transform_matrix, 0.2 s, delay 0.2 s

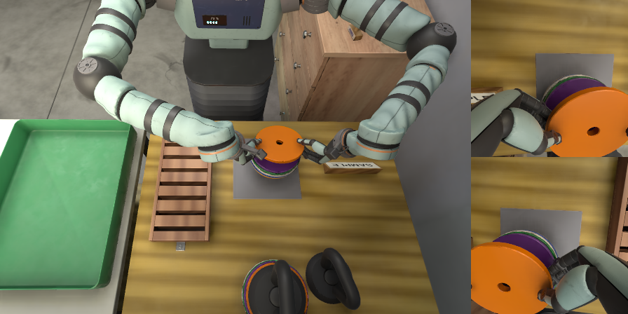R 464 82 133, -65 66 -38, 29 -25 -92, 3, tips 10 33 103, 19 48 105, 6 50 105. L 463 191 133, -61 -70 -38, -28 -26 93, 3, tips 10 -33 103, 20 -48 105, 4 -50 105. Base. Camera 773 9 715, -42 2 -91, 0 100 2
right matrix: 0.707 0.286 -0.647 0.464 0.707 -0.253 0.661 0.082 0.025 -0.924 -0.381 0.133; gripper: 0.003; thumb: 0.010 0.033 0.103; index: 0.019 0.048 0.105; middle: 0.006 0.050 0.105
left matrix: 0.741 -0.279 -0.611 0.463 -0.671 -0.257 -0.696 0.191 0.037 0.925 -0.377 0.133; gripper: 0.003; thumb: 0.010 -0.033 0.103; index: 0.020 -0.048 0.105; middle: 0.004 -0.050 0.105
base: 0.000 0.000 0.000

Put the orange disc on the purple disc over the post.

right matrix: 0.706 0.256 -0.660 0.461 0.708 -0.255 0.658 0.083 0.000 -0.932 -0.362 0.129; gripper: 0.000; thumb: 0.018 0.067 0.082; index: 0.016 0.028 0.094; middle: 0.004 0.029 0.092
left matrix: 0.742 -0.241 -0.625 0.461 -0.670 -0.267 -0.692 0.191 0.000 0.933 -0.360 0.127; gripper: 0.000; thumb: 0.019 -0.070 0.080; index: 0.016 -0.027 0.094; middle: 0.004 -0.028 0.091
